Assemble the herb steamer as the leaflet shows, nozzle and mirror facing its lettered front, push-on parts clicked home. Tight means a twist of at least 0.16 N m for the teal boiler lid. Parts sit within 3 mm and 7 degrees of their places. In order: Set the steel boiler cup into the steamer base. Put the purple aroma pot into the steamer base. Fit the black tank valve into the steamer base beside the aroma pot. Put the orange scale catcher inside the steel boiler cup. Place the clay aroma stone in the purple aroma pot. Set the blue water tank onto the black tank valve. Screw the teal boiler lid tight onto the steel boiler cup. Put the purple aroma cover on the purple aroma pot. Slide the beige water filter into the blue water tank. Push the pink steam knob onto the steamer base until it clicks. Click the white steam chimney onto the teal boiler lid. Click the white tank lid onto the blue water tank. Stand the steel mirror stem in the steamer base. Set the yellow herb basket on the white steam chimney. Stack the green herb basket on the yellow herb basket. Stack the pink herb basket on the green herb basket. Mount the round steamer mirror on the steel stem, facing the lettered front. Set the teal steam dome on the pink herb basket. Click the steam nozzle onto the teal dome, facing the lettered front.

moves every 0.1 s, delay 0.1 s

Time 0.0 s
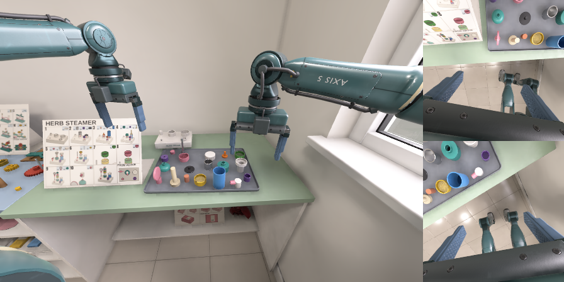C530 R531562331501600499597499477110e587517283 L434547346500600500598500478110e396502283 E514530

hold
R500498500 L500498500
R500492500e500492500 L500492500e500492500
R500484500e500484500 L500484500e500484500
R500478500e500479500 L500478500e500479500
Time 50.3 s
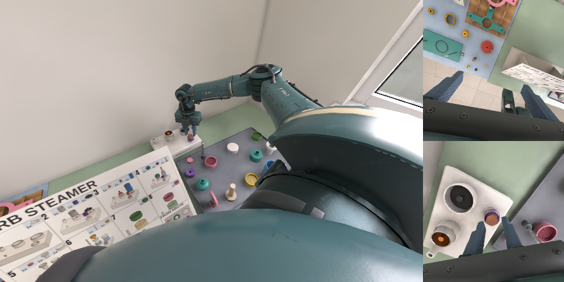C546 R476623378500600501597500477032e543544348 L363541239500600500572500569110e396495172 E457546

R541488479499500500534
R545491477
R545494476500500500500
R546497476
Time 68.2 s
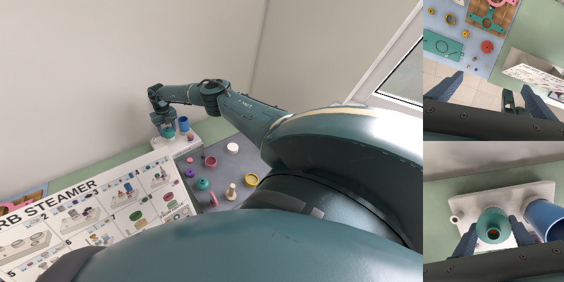C546 R445626382499600499577501563057e504553340 L363540239500600500572500569110e395495172 E457546

hold
R501500500
hold
R501500501
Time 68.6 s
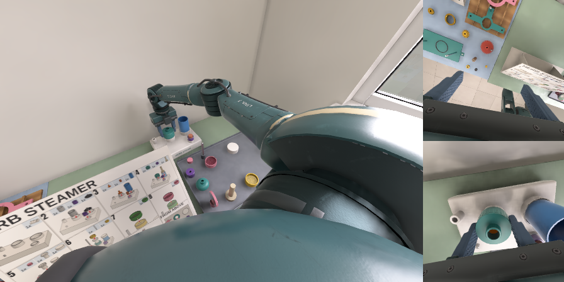C546 R445626382499600500577501564057e504553340 L363540239500600500572500569110e396495172 E457546

R500501501
hold
R500501500
hold
hold
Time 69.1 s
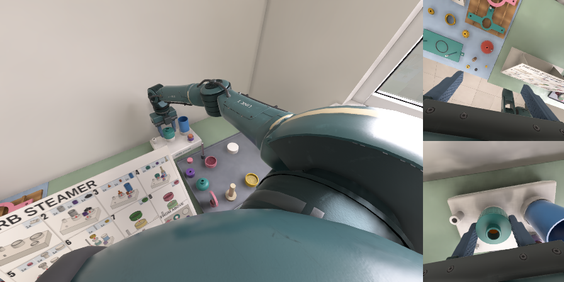C546 R445627382499600499577501563057e504553340 L363540239500600500572500569110e396495172 E457546

hold
R500502500
R500504500
R500504500
hold
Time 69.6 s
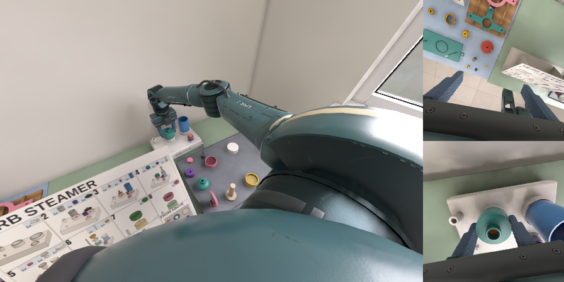C546 R445627382500600500577500563057e504553339 L363540239500600500572500569110e396495172 E457546

hold
R500502501499513500507
R501501501499528500500
R501501501499540500500
R501501501499548500500
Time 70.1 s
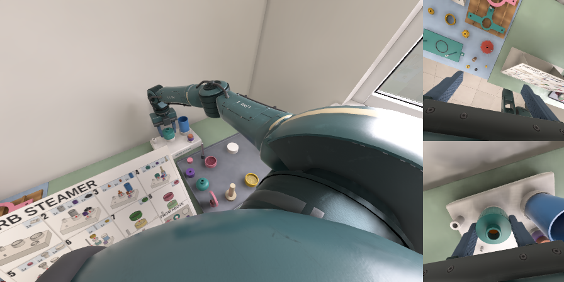C546 R445627382500600500588500547058e503553339 L363540239500600500572500569110e396495172 E457546

R501501501499551500500
R501501501499553501500e501497502
R501501501499553501500
R501501501500552500500
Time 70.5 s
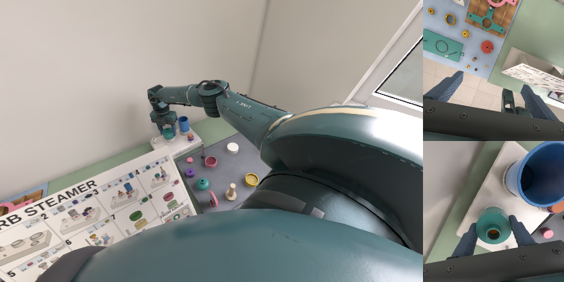C546 R445627382500600499593500464058e503552339 L363540239500600500572500569110e396495172 E457546

R501501501500552500500
R501501501499553500500
R501501501499552500500
R501501501500552500500
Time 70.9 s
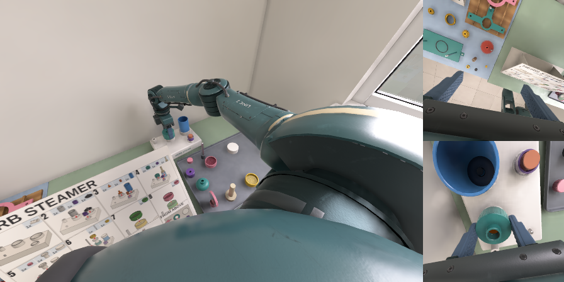C546 R445628382500600500549500413058e503552339 L363540239500600500572500569110e396495172 E457546

R501501500499553500500
R501501500499551500500
R501501500499543499500
R501501500499533500500
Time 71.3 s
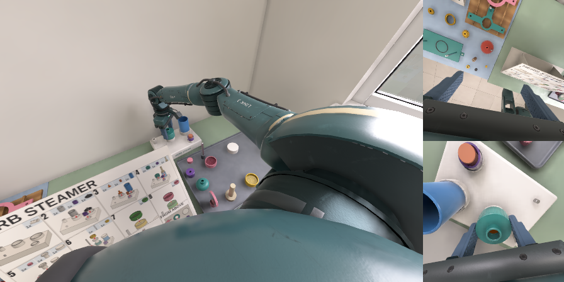C546 R445628382499600500473500404058e504552340 L363540239500600500572500569110e396495172 E457546

R501501500499519500500
hold
hold
R501501500499500500510
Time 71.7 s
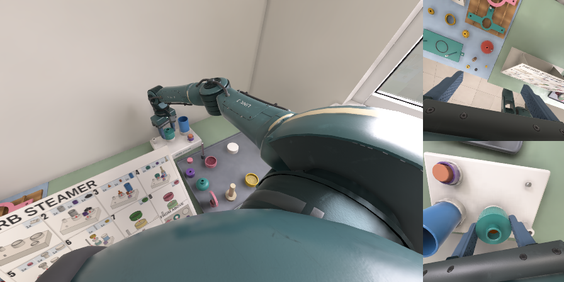C546 R445628382500600501444500417058e504552340 L363540239500600500572500569110e396495172 E457546

hold
hold
hold
R500500499500497500500
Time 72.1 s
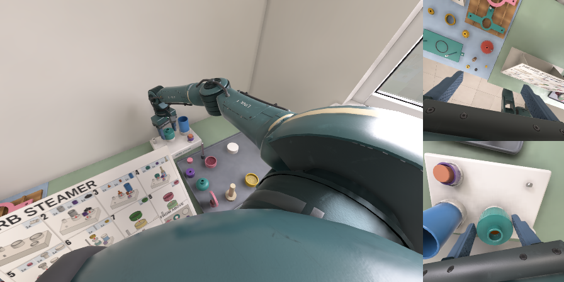C546 R446628382500600500444500417068e504552340 L363540239500600500572500569110e396495172 E457546

R500500500500487500500
R500499501500474500500
R499499500500462500500
R500499500501454500500
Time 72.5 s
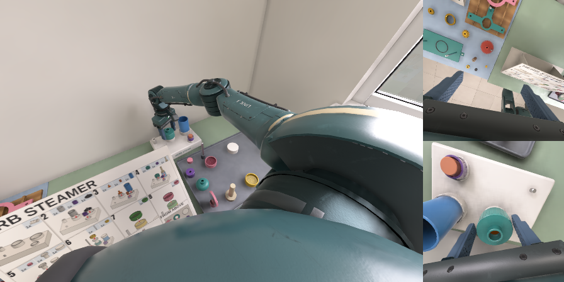C546 R446628382500600500462500407068e504552340 L363540239500600500572500569110e396495172 E457546

R500500500501451500500
R500500501500450500500
R500500500500450500500
R499500500500450500500
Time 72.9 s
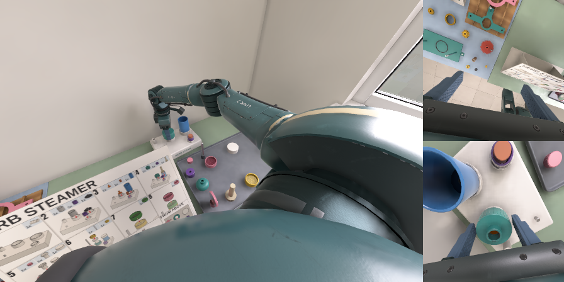C546 R445628382500600500533500405068e504553339 L363540239500600500572500569110e396495172 E457546

R500500500501449500500
R500500500501451501500
R500500501500459501500
R500501500500469500487
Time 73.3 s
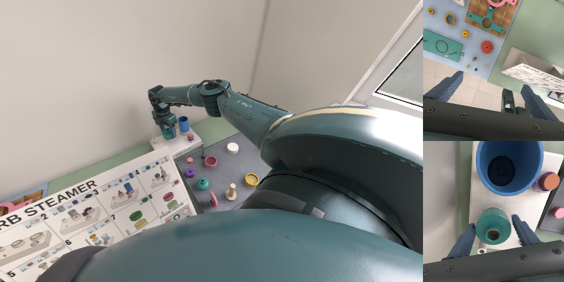C546 R445628382499600500592501461068e504553340 L363540239500600500572500569110e396495172 E457546

R499501499500482500500
R500500500500494500500
hold
R501500500500502500500
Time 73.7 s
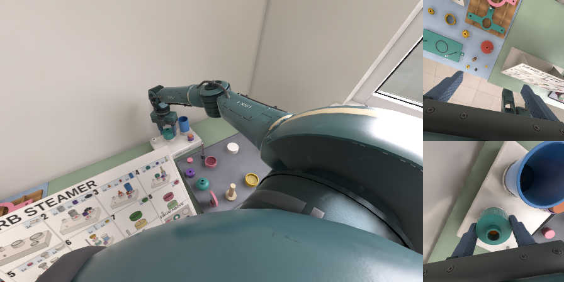C546 R445628382499600499598501482058e504553339 L363540239500600500572500569110e396495172 E457546

R501500500500513499496
R501501500500526499500
R501501500500538500500e500496501
R501501500499546499500
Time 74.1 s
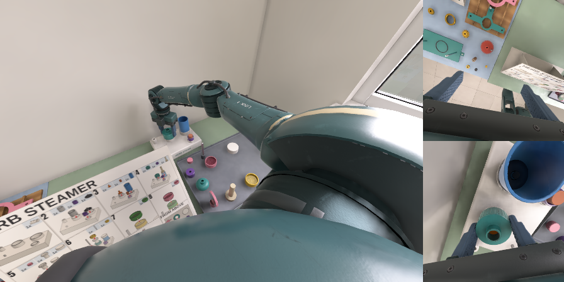C546 R445628382499600500590501456058e504553340 L363540239500600500572500569110e396495172 E457546

R501501500499549499500
R501501500499549500500
R501501500499550500500
R501501500499551500500
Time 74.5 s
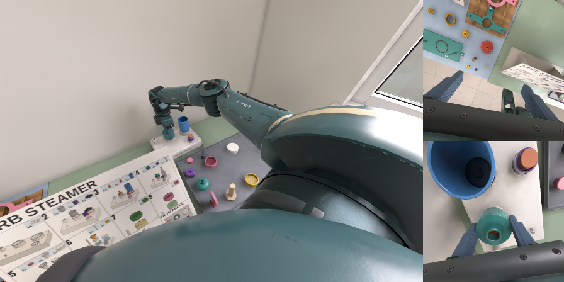C546 R445628382499600500546500411057e504553340 L363541239500600500572500569110e395495172 E457546

R501501500499550500500
R500501500498548500500
R500500500498541500500
R500500500499532500500
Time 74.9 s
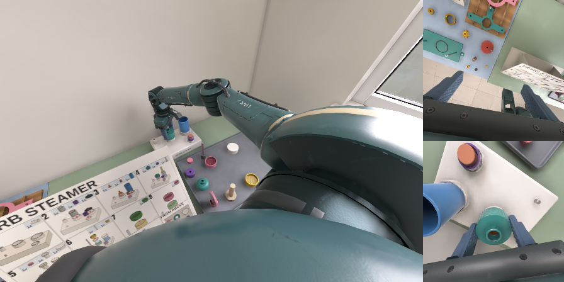C546 R445629382500600500466500406057e504552340 L363541239500600500572500569110e395495172 E457546

R500500500499519500500
hold
hold
R501500501499500500511
